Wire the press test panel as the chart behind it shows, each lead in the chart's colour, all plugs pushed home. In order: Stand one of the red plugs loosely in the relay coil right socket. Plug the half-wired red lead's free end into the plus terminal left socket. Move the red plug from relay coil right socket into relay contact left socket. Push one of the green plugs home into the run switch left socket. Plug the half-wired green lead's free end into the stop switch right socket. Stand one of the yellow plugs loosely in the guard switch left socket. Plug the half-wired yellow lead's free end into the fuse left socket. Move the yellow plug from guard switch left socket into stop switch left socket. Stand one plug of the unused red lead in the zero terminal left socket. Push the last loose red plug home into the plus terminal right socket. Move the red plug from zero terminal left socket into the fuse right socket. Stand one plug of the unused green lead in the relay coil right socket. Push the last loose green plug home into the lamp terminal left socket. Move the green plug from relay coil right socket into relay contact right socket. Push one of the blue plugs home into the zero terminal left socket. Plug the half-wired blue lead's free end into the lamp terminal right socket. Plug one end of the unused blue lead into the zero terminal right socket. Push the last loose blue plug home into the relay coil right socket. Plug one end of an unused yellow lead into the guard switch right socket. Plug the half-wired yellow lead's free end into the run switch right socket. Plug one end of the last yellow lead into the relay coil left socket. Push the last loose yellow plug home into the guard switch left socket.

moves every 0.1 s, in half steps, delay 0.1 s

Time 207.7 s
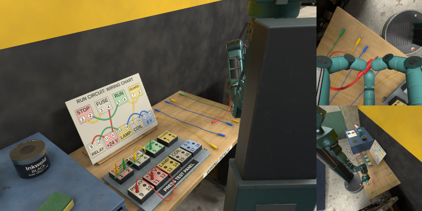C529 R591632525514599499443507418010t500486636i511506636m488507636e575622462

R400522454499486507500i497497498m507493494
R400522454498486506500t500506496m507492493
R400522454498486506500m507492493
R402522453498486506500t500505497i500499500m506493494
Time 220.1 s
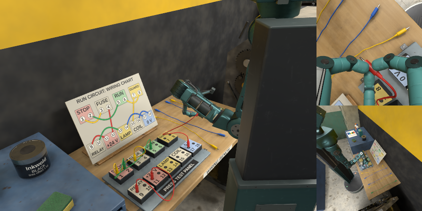C529 R534649498526594524467532411009t500490632i512507636m488507636e567625442

R396500440482450503500
R404500431483450504500m510495493
R429500413483452504500m510495493
R458500393483452504500m510495493
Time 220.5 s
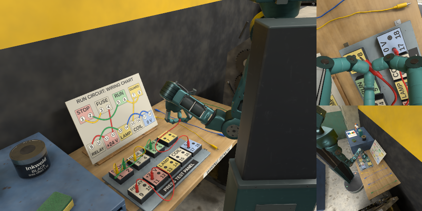C529 R513649484515597521502521402009t500490632i512507636m488507636e562624440

R487500383483452504500m510495493
R508500380483452504500m510495493
R518504380483452504500i490495493m510495493
R521510383482450503500i490495493m510495493
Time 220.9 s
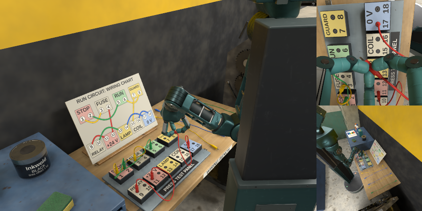C529 R511649459507599514536511407009t500490632i512507636m488507636e573626436

R518536396483450502500i490495493m510495493
R513568418485452503500i490495493m510495493
R507592451485460503500i490495493m510496493
R502602481486468501500i490495493m510496493
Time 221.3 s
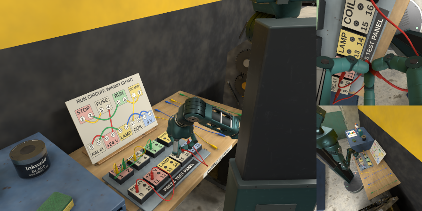C529 R514659439501600505567503426008t500490632i512507636m488507636e586626439

R500592497490480502500i490496492m510496493
R499570502i490496492m510496493
R495540503t500500501i490496492m510496493
R491514508i490496492m510496492
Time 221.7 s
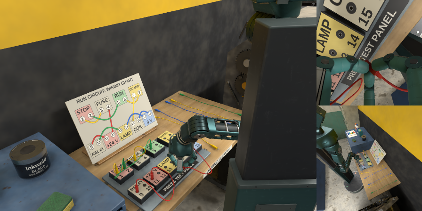C529 R514676438501600500575500434008t500490632i512507636m488507636e591625439

R488494511i490496492m510496492
R487484513i490496492m510496493
R486484514i490496493m510496493
R483486514t500501499i492495494
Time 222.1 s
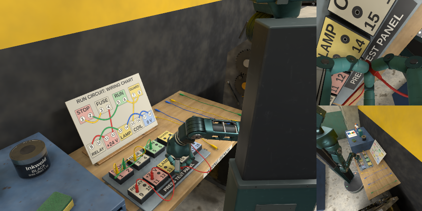C529 R512675440500600500575500434008t500490633i512507635m488507636e590625439

R482490516
R483494514
R491498508
Rt500503498m508496495
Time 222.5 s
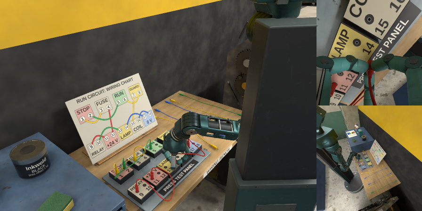C529 R508673443500600500575500434008t500489634i511506635m489507635e586626437

R500500500500500500500t500504497
hold
hold
R497500503i493495495
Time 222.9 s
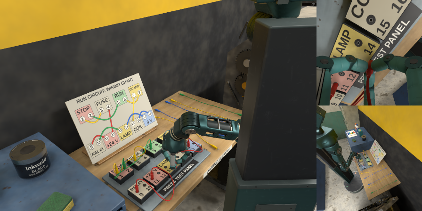C529 R508673443500600500575499434008t500489634i511506635m489507635e586626437

R496500505m507495495
Ri493495495m507495495
R499498502502500501500t500504496i493495495m507495495
R503492497i493495495m507495495
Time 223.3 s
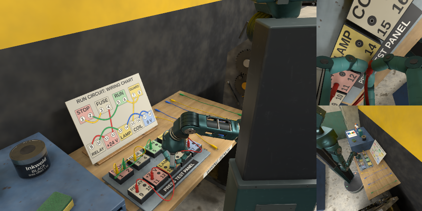C529 R508673443500600500575499434009t500488634i511507635m489507635e586626437

R505482494i493495495m507495495
R504470495500498500500i494495495m507495495
R501460498500496500500i494495495m506495495
R490446497500494500500i494495495m506495495
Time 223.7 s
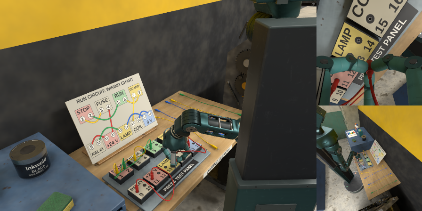C529 R508668442500600500576500435008t500489633i511506635m489506635e585626437

R478440492500490500500i494495495m506495495
R447460482500488500500i494495495m506495495
R421488476498488499500i494495496m506495496
R427520479498488499500i495495496m506495496
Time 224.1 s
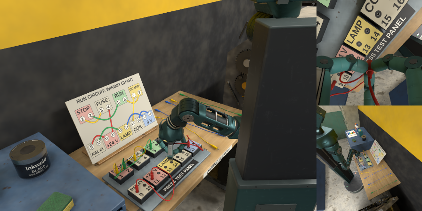C529 R500658439499600500581500441008t500489633i511506635m489506635e573626436

R450542485500488500500i495495495m506495495
R476546491500490500500i495495495m506495495
R497540497499494502500i495495495m506494495
R503526500t500504499i491495494m509495494
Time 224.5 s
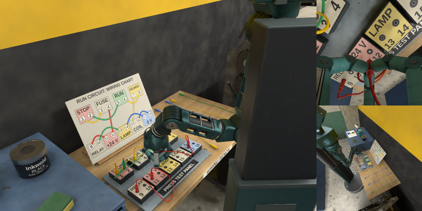C529 R491666436501600500585499448008t500489633i511506635m489506635e569625436

R502510501
hold
hold
hold
